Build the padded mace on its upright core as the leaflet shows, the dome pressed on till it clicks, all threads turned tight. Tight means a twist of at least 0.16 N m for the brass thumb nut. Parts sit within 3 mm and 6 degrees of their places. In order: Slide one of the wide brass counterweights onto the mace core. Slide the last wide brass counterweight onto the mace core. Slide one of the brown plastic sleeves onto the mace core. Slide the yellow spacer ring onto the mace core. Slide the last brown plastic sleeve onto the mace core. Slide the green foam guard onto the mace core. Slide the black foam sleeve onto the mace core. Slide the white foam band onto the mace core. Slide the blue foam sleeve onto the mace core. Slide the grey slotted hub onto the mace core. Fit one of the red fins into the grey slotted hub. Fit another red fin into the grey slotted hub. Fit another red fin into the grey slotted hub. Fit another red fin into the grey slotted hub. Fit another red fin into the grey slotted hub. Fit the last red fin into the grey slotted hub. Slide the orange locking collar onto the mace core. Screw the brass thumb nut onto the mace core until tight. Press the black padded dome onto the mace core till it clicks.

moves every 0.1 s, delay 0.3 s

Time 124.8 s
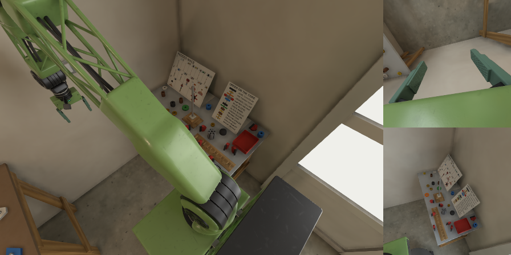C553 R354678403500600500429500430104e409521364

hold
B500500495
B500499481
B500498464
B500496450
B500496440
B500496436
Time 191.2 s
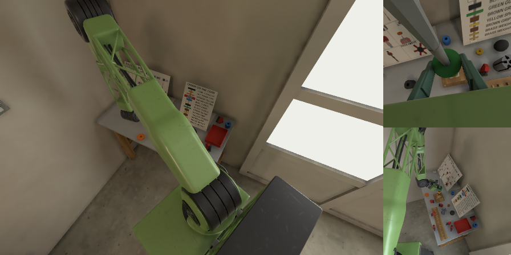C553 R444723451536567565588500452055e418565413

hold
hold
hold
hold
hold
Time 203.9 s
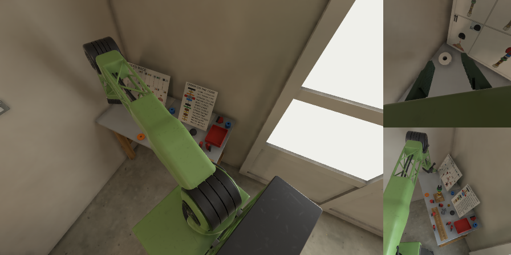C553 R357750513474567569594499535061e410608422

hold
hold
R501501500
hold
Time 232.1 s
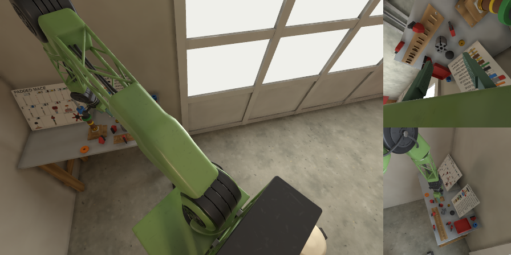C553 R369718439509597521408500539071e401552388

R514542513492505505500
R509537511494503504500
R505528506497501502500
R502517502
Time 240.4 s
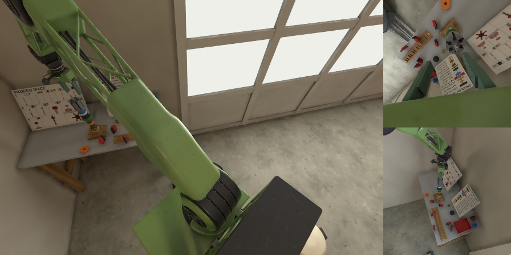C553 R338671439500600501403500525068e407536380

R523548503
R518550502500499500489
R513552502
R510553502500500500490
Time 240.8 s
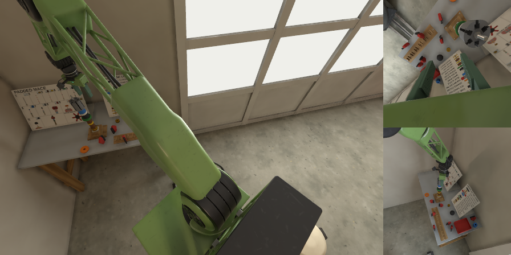C553 R350682441500600501403500525053e410537385

R507553501
R506553500500500500497
R504554500
R503554501
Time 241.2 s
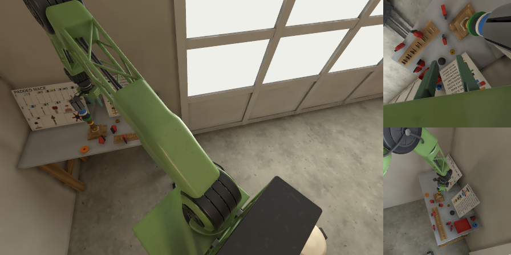C553 R357708442500600501403500525035e406553395

R503551501
R503546500
R503535500
R503523500
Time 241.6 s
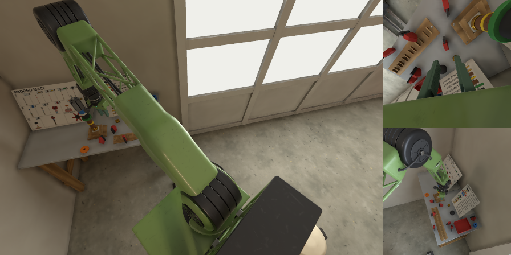C553 R359732442500600500403500525032e401571401

R502511500
R500504500499499500500
hold
R500499500
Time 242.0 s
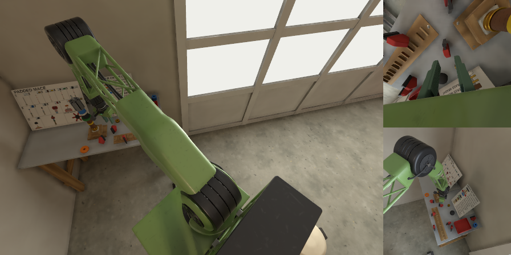C553 R360746442500600501403500525032e399580404

hold
hold
R500509500
R500519500
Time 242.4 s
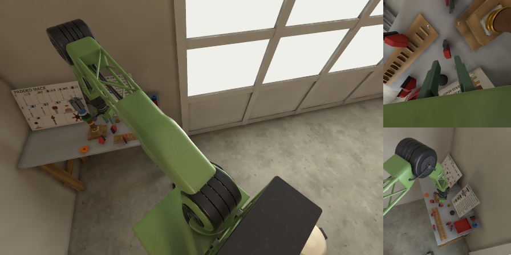C553 R360746442500600500403500524032e399581404

R500526500
R500528500500500500489
R500523500
R500516500
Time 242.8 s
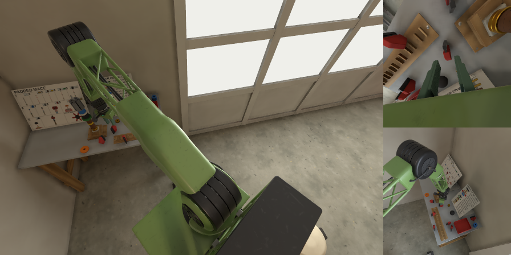C553 R360750442500600500403500524032e398584405

R500507500
hold
hold
R500500500501500500487
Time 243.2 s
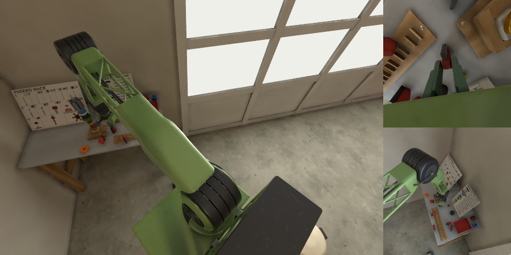C553 R360760442500600499403501524021e396593406

R500500500
hold
hold
hold
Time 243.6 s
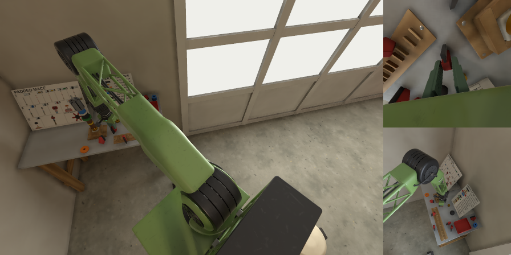C553 R360760442500600500403500524017e396593406

hold
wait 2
R500485500500502500500
R500470500500503500500
R501456499500508500500
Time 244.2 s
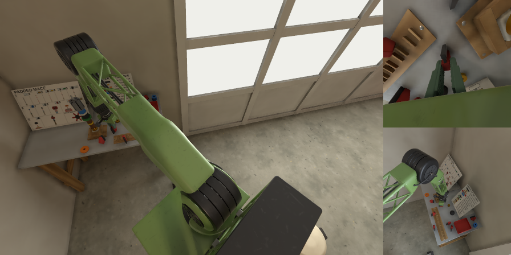C553 R360760442500600500403500524015e396593406

R502451499499513500500
R502448499499516500500
R503450499500518500500
R502454500500518500500
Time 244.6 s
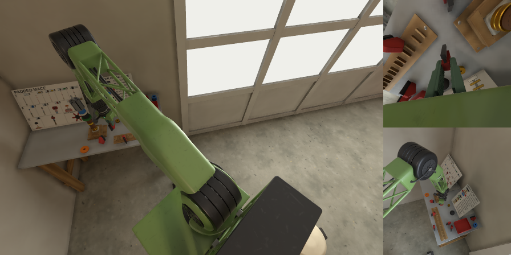C553 R360749442500600501405500530015e398583404

R502456500500518500500
R500458500500519499500
R499459500499519499500
R497460500499518500500
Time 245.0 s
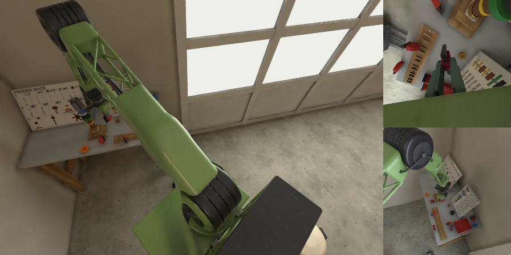C553 R361727442500600501416499554015e403564400

R495459501500518500500
R490459500500518500500
R486459499500518500500
R480457500500518500500
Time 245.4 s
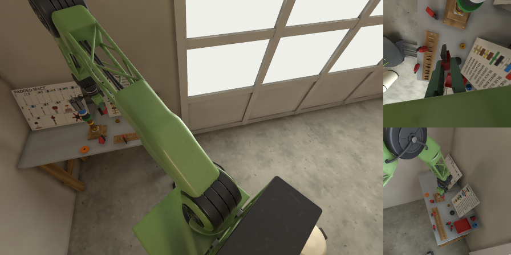C553 R361706442500600500437500578015e409547393

R474457499500518499500
R469462498500515499500
R468470498500512500500
R473481499500507501500
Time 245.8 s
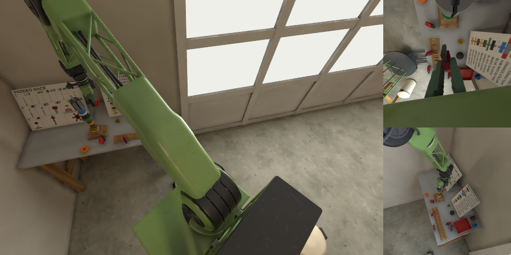C553 R355689442500600500458500591015e410540388

R481492499
R490499499500500500500
hold
R500500500
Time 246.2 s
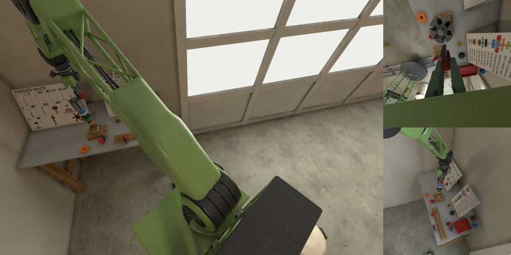C553 R342676441501600500476500597015e407537383

hold
hold
R500502500
R500505500
R499506500
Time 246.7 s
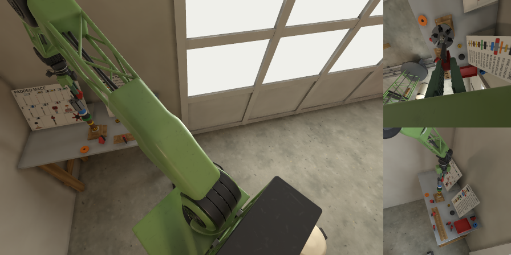C553 R339675441501600500476500597015e406538382

R500506500
R500505500
R500505500
R500504500
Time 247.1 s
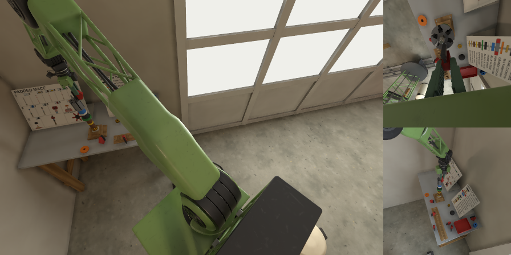C553 R339677441501600500476500597015e406540383

hold
hold
hold
R500509500
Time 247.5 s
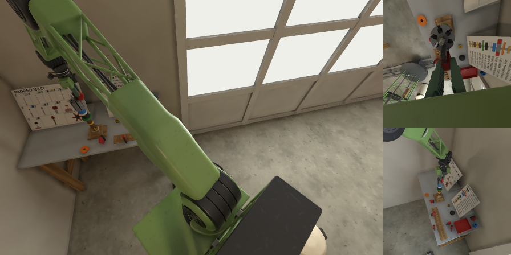C553 R339679441501600500476500597015e405541383

R500519500
R499525501
R500524500
R501521500
R500517500
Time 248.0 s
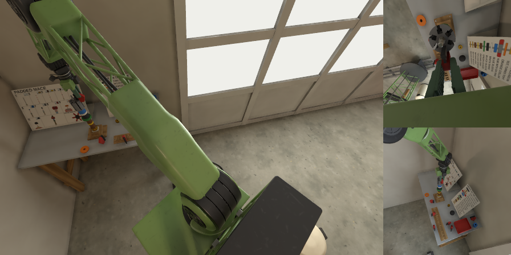C553 R339683441501600500476500597015e404543384

R500510500
hold
hold
hold
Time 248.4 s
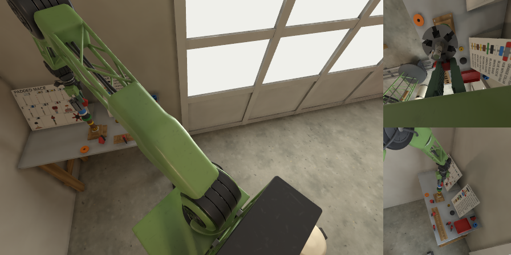C553 R339693441501600500476500597015e401549386

R500500500500500500513
hold
hold
hold
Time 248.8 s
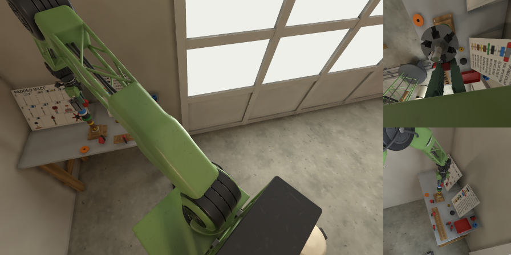C553 R339693441500600500476500597015e401549386

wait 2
R504490500
R509481499500499501500
R519481497500499502500
R528488495499499503500
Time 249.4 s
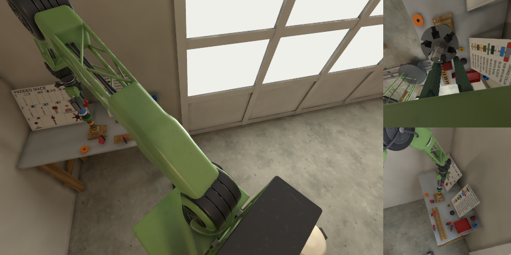C553 R339693441500600500476500597028e401549386

R538498493498497506500
R544505491497496508500
R544511491497496509500
R540516491497496509500
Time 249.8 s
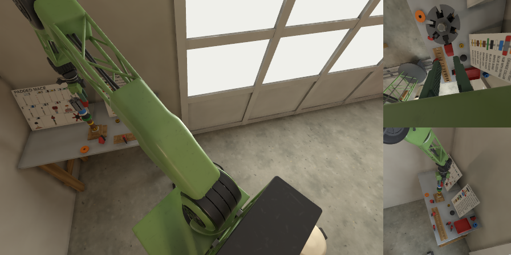C553 R347687439498600500474500597028e408540386

R537518491497497508500
R534518492497498508500
R532520491497498507500
R531522491497499506503
